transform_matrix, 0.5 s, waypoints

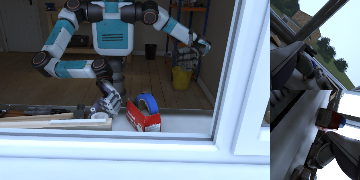R 641 23 27, 79 -38 -48, 44 90 0, 28, tips 15 12 122, 15 78 123, 6 34 82, -8 30 74, -17 31 65. L 500 269 202, 45 -89 0, -89 -45 0, 55, tips 15 -13 122, 24 -83 123, 6 -82 123, -9 -31 78, -19 -32 70. Camera 1270 138 419, -91 -1 -41, -2 100 2
right matrix: -0.431 0.438 0.789 0.641 0.210 0.899 -0.385 0.023 -0.878 0.000 -0.479 0.027; gripper: 0.028; thumb: 0.015 0.012 0.122; index: 0.015 0.078 0.123; middle: 0.006 0.034 0.082; ring: -0.008 0.030 0.074; little: -0.017 0.031 0.065
left matrix: 0.000 -0.892 0.453 0.500 -0.004 -0.453 -0.892 0.269 1.000 -0.002 -0.003 0.202; gripper: 0.055; thumb: 0.015 -0.013 0.122; index: 0.024 -0.083 0.123; middle: 0.006 -0.082 0.123; ring: -0.009 -0.031 0.078; little: -0.019 -0.032 0.070

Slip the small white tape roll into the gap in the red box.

right matrix: -0.595 0.565 0.572 0.643 0.407 0.825 -0.392 0.032 -0.693 -0.001 -0.721 0.106; gripper: 0.013; thumb: 0.015 0.028 0.120; index: 0.017 0.059 0.121; middle: 0.007 0.032 0.074; ring: -0.008 0.028 0.067; little: -0.015 0.030 0.060
left thumb: 0.015 -0.012 0.122; ring: -0.009 -0.031 0.077; little: -0.018 -0.032 0.070
